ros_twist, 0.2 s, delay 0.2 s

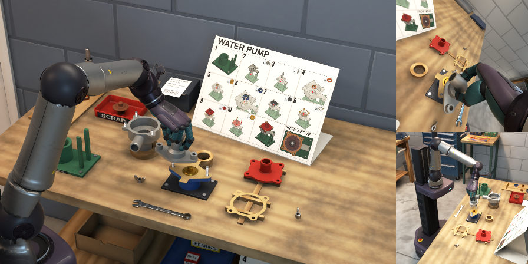R 542 -70 149, -1 1 -100, 29 -96 -1, 23, tips 15 28 124, 24 65 125, 6 66 125, -10 42 56, -22 42 51. Base. Camera -594 -1039 1187, 65 51 -56, 63 -78 2

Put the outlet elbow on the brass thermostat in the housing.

twist: {linear: {x: 0.010, y: -0.006, z: -0.031}, angular: {x: 0.00, y: 0.00, z: 0.00}}
gripper: {position: 0.008}
thumb: {thumb_x: 0.000, thumb_y: 0.000, thumb_z: 0.000}
index: {index_x: 0.000, index_y: 0.000, index_z: 0.000}
middle: {middle_x: 0.000, middle_y: 0.000, middle_z: 0.000}
ring: {ring_x: 0.000, ring_y: 0.000, ring_z: 0.000}
little: {little_x: 0.000, little_y: 0.000, little_z: 0.000}
cmd_vel: {linear: {x: 0.000, y: 0.000}, angular: {z: 0.00}}
